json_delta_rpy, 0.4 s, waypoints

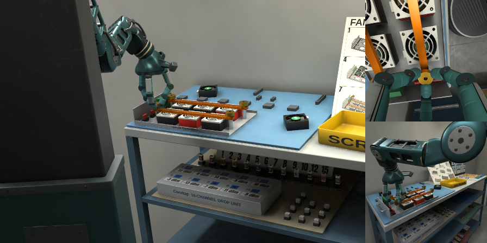R 550 -87 950, -2 1 -100, -40 92 1, 19, tips 0 -19 152, 15 9 152, -15 9 152. Base. Camera -955 -338 1444, 93 11 -35, 8 -99 -11

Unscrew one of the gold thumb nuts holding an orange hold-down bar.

{"arm": {"position": {"x": 0.6, "y": -1.4, "z": 0.4}, "rotation": {"roll": -0.5, "pitch": -0.7, "yaw": 43.9}, "grip": 0.03, "thumb": {"thumb_x": 0.0, "thumb_y": 13.1, "thumb_z": -6.1}, "index": {"index_x": -14.9, "index_y": -8.7, "index_z": -8.3}, "middle": {"middle_x": 14.2, "middle_y": -8.3, "middle_z": -7.6}}}
